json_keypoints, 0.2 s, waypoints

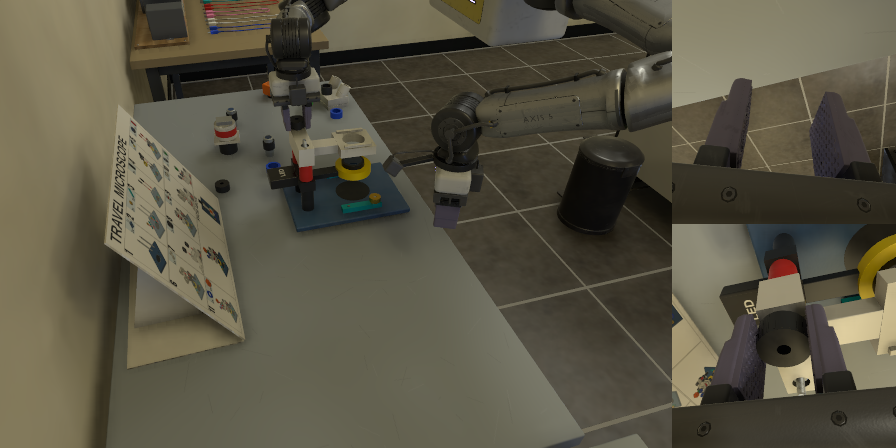R 471 79 194, 0 0 -100, -100 4 0, 32. L 279 410 158, 0 0 -100, -45 -89 0, 44. Base. Camera 645 1016 694, -21 -74 -64, -96 27 -1
{"right": {"points": [470.7, 79.1, 314.3, 496.2, 77.8, 194.3, 444.8, 79.8, 194.4]}, "left": {"points": [279.2, 410.2, 278.4, 264.9, 381.6, 158.5, 293.8, 438.2, 158.4]}, "base": [0.0, 0.0, 0.000]}

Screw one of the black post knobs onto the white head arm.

{"right": {"points": [471.4, 78.7, 314.5, 501.8, 77.5, 194.4, 440.8, 79.6, 194.5]}, "left": {"points": [279.6, 410.2, 278.5, 265.4, 381.5, 158.6, 294.3, 438.2, 158.5]}}
